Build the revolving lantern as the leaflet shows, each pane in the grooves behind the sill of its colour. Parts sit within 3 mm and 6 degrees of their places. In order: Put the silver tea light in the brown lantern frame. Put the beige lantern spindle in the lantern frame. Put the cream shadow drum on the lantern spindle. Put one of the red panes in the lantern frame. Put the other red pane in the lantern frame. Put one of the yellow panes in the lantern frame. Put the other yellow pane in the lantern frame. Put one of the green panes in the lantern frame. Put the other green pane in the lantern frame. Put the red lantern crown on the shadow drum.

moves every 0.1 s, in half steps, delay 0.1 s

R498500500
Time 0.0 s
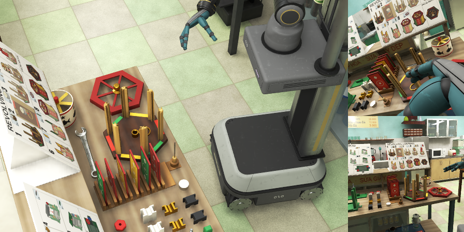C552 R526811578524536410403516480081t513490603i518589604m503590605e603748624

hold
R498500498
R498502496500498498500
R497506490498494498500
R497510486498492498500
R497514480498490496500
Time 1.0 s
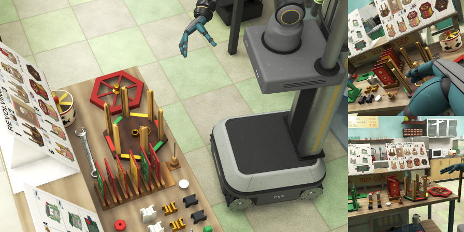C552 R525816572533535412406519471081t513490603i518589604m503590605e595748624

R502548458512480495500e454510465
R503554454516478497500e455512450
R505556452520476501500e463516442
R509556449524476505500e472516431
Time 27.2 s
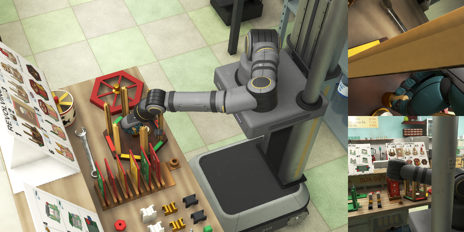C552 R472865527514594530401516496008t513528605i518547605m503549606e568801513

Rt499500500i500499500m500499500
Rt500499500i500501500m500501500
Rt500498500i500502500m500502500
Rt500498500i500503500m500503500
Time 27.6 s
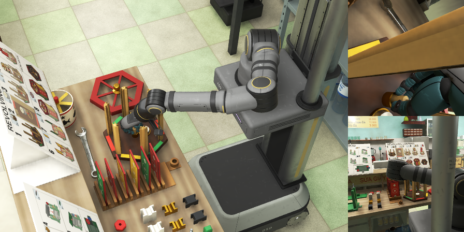C552 R472865527514594530401516496010t513526605i518548605m503550606e568801513

Rt500497500i500504500m500503500
Rt500494500i500509500m500507500
Rt500496500
hold
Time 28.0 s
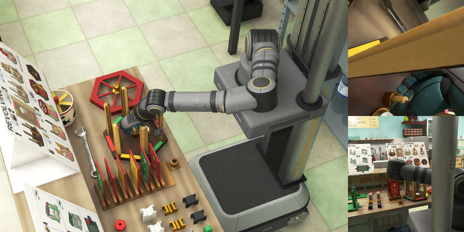C552 R472865527514594530401516496022t512522605i518555605m503556605e568801513

hold
hold
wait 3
R496478494t500498500i500502500m500502500
R493458488498502500500e500496500
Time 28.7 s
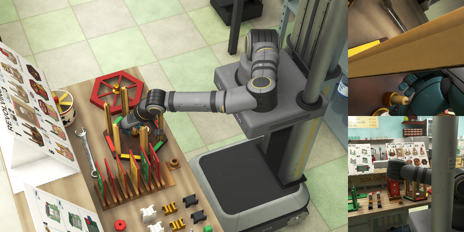C552 R472864527514594530401516496025t512521605i518558605m503558605e568801513

R491444486488510507500e506486502
R493440488479520511500
R493440490471526516500
R494438492467530518500
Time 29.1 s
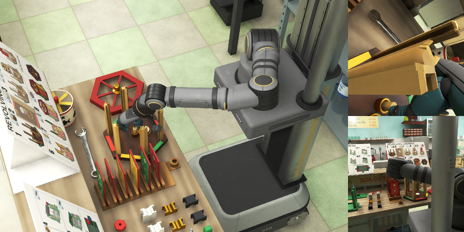C552 R471855524511597521401511502028t512519605i518560605m503559606e570798514

R494436494467534520500
R494434496467536520500
R490430501469536520500e518492501
R484426503471538520500
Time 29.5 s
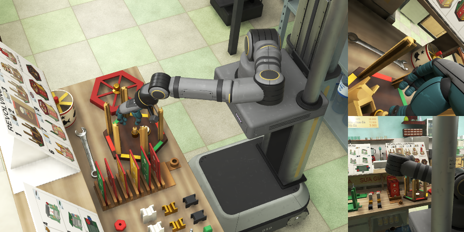C552 R470845523503600502402502520028t512519605i518560605m503559606e573794514

R477424511473538520500
R467422520473540520500
R452426537473540520500
R435434552473540520500
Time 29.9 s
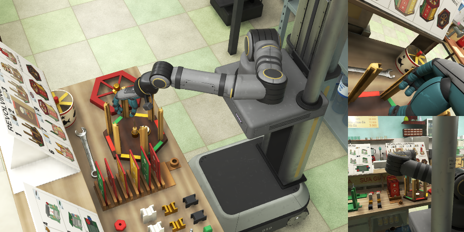C552 R466835524493599489407497538028t512519605i518560605m503559606e573794515

R416452569471536522500e437492512
R400468582471534526500
R389488590468528528500
R385504595466524530500
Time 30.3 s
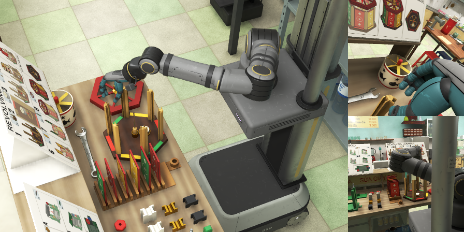C552 R450827535476594475418494558028t512519605i518560605m503560606e561792517

R383518593464520530500e404492541
R385530589462518530500e403500548
R384540583462516530500e401514552
R388550574460516530500
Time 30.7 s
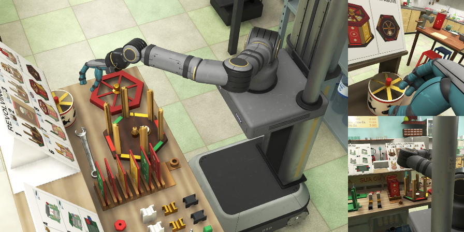C552 R431830548459582460426495567028t512519605i518560605m503560606e545791524

R391562560460514530500
R398570544461512526500
R419570523473508520500
R444562505483504511500
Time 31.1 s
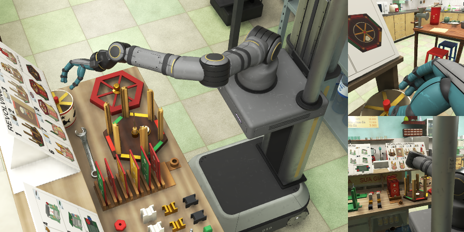C552 R416838555446568449430499572028t512519605i518560605m503560606e534795531

R470544496
hold
hold
hold
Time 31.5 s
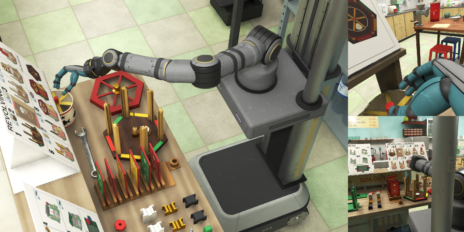C552 R411845555444563446431500573028t512519605i518560605m503560606e528801535

hold
hold
R494508494
R489518491
R483528487
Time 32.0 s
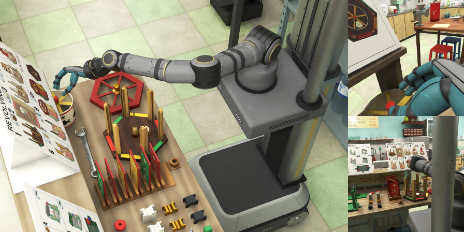C552 R410846554444563447431500573028t512519605i518560605m503560606e528802535

R481532485
R483532485
R485528485
R489518491
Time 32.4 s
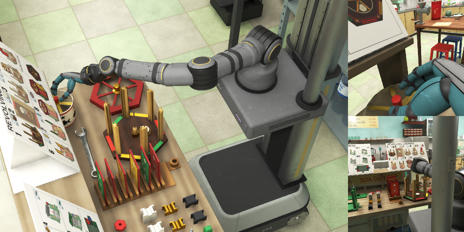C552 R407851552444563446431500573028t512519605i518560605m503560606e526805536

hold
hold
Rt500504500i500497500m501497500
R500500500t500506500i500495500m501494500
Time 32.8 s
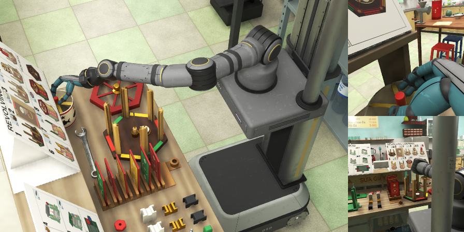C552 R407852551444563447431500573027t512520605i518559605m503559606e525806537

Ri500495500
Rt500505500i500495500m500494500
Rt500505500i500495500m500494500
Rt500505500i500495500m500494500
